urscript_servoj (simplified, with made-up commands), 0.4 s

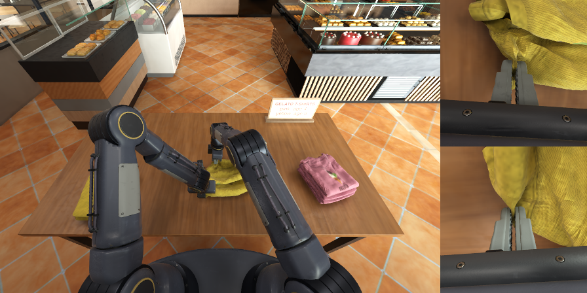R joints -28 82 -27 50 17 55 102, 612 24 836, 0 10 -100, -100 -1 -1, 4. L joints -8 57 9 115 -101 31 108, 442 76 832, 29 0 -96, 0 -100 0, 4. Torso joints 582. Base. Head 0 49. Camera 53 1 1593, 66 0 -75, 0 -100 0
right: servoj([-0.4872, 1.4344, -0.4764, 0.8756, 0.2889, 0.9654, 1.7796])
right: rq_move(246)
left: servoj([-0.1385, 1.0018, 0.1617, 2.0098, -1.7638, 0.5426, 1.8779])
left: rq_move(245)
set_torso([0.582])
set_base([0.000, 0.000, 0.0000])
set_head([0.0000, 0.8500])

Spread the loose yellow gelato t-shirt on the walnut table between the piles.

right: servoj([-0.5237, 1.3389, -0.4931, 0.9096, 0.2746, 1.0068, 1.7855])
right: rq_move(247)
left: servoj([-0.1546, 0.8425, 0.2071, 2.0492, -1.5121, 0.5613, 1.5643])
left: rq_move(255)
set_head([0.0025, 0.8498])
